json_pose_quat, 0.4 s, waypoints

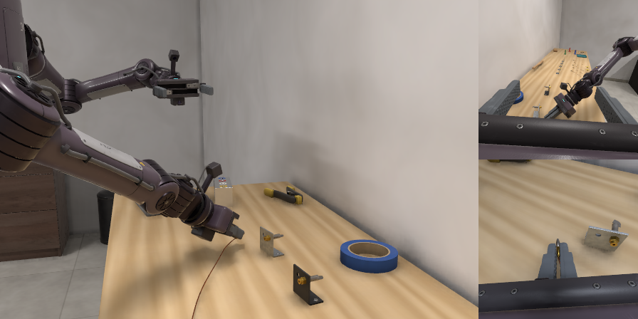R 561 -114 37, 68 46 -58, 57 -82 2, 5. L 493 115 335, 17 -98 -7, -99 -17 -2, 110. Camera 355 -1006 373, 23 95 -19, 97 -24 -1
{"right": {"position": [0.561, -0.114, 0.037], "rotation": [0.130, -0.847, -0.267, -0.441], "gripper": 0.005}, "left": {"position": [0.493, 0.115, 0.335], "rotation": [0.435, 0.554, -0.478, 0.525], "gripper": 0.110}}

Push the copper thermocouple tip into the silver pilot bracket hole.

{"right": {"position": [0.558, -0.149, 0.040], "rotation": [0.081, -0.857, -0.145, -0.488], "gripper": 0.000}}
